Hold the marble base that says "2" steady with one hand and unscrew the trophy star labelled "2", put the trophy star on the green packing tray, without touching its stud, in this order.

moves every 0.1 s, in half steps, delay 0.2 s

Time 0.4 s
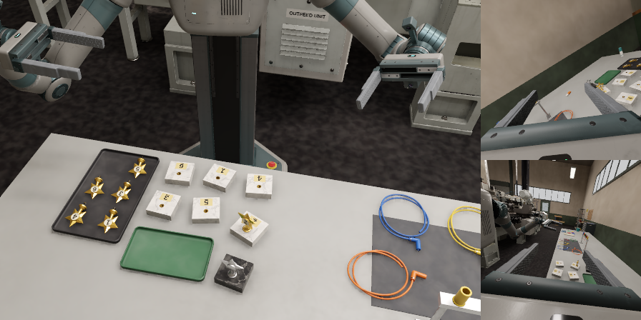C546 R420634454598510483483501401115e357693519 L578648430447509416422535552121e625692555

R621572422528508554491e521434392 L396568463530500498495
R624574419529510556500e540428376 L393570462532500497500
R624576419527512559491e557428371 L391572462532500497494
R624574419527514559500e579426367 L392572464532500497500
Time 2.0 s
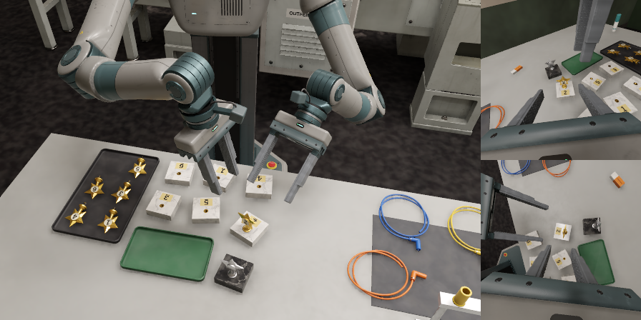C546 R496681401515599499440508420050e423638454 L514691407452561437420501561089e590702501

R537542475500508521500
R521524486499504513500
hold
R502504499
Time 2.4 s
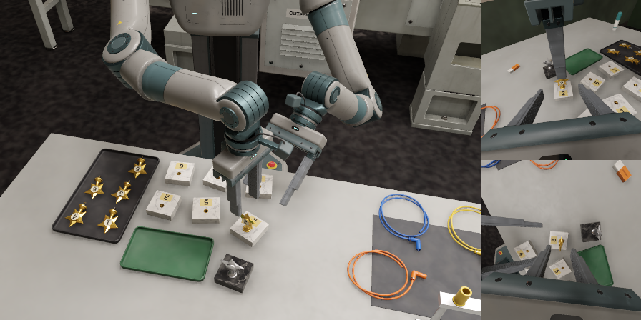C546 R503689395501600501436501423050e443633455 L513692406452561437420500561089e589702500

hold
hold
L498498501
hold
hold
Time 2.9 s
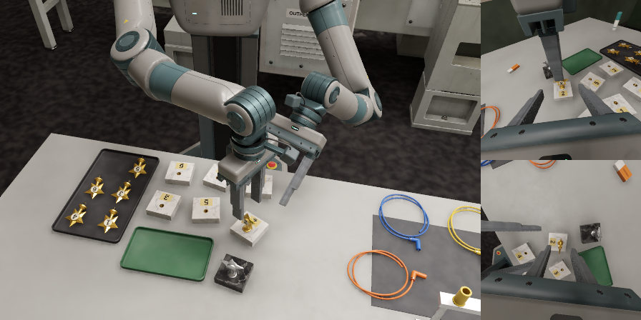C546 R504690395500600500436500423050e445633456 L513692406452561437420500561089e589702500

R497496505
R496496507
hold
hold
hold
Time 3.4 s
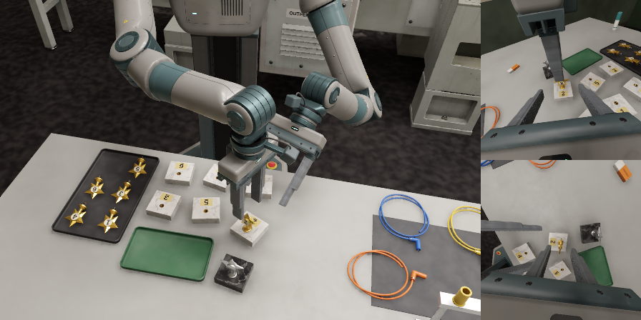C546 R504689395500600500436500423050e444633455 L513692406452561437420500561089e589702500

R497518505500498500490 L493518496500500500496
R497538505500494500484 L487540489500500500493
R497558505500492500500 L480568481
R497562503499492498500 L476580476
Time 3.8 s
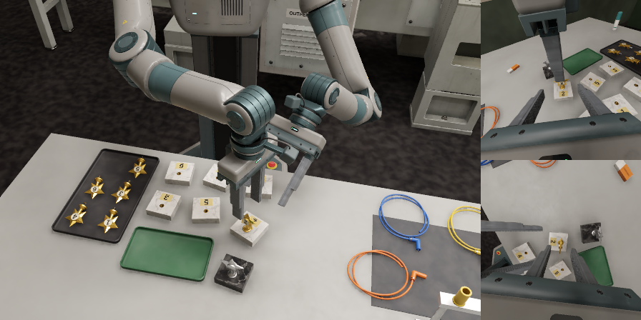C546 R504692396500600500436500423034e444634456 L512694406452561437420500561082e588703501

R497552503 L476580474e468528520
R497538503 L479570479500500500496e471524515
L485552484
L489532491
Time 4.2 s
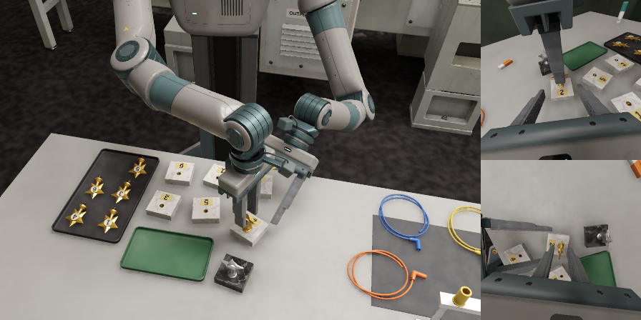C546 R504701396500600500439501421034e443639456 L509707401452562438421500561078e584707504

R499500504 L495518495
hold
hold
L498498501499500498460
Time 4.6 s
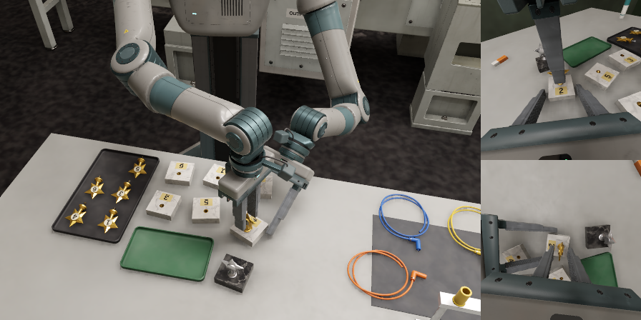C546 R504702396500600500439501421034e443640456 L508712400452562438421500561078e582709505

L499498502500500500460
L499498502500500500460
L499498502500500500490
L499498502500500500490
L499498502500500500490
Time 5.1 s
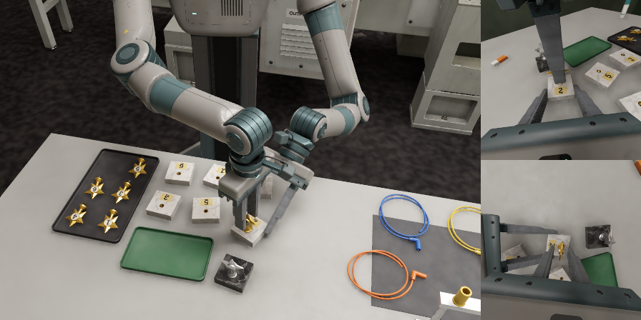C546 R504702396500600500439501421034e443640456 L508712400452562437421500561065e582709505

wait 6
L497496505
hold
hold
L497496503
hold
hold
R499498502500500500466
hold
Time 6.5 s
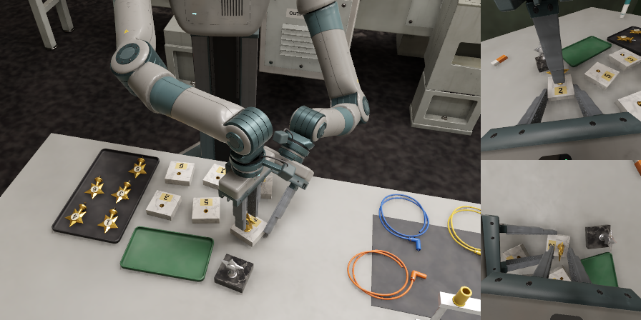C546 R504702396500600500439501421034e443640456 L507712400452562438421500561065e582709505

R501498502
hold
hold
hold
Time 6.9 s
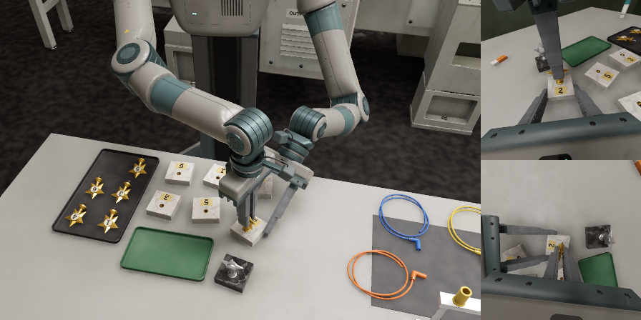C546 R504702396500600501439501421010e444640456 L507712400452562438420500561065e582709505

hold
R499498502
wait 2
R499498502498452501500
R499498502498402501500
R499498502500364500500
R499498502500364500540
